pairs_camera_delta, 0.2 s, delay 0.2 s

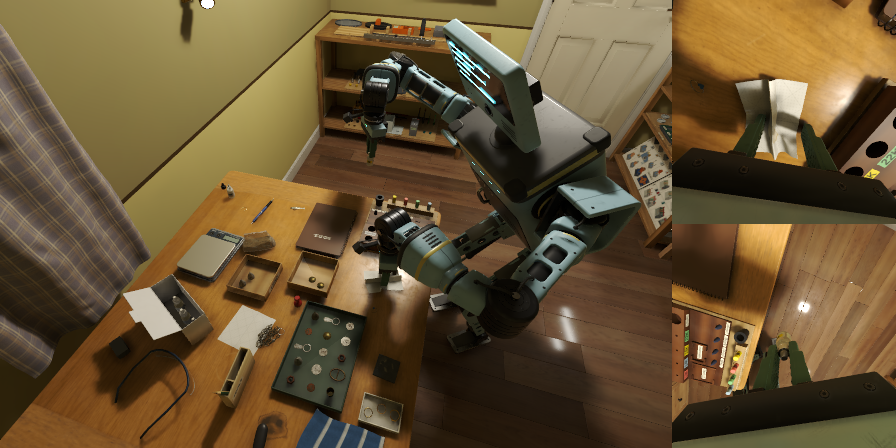R 121 -248 1177, 0 69 73, -26 -70 66, 15. L 142 146 1003, 0 69 72, 9 -72 69, 50. Base. Camera 843, 0 -69 -72

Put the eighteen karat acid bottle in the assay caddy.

R: position x=+1 y=+7 z=-5 rotation rx=+0.0 ry=-0.7 rz=-0.7 grip=-15 | L: position x=+0 y=+0 z=+0 | base forward=+0 left=+0 turn_left=+0.0
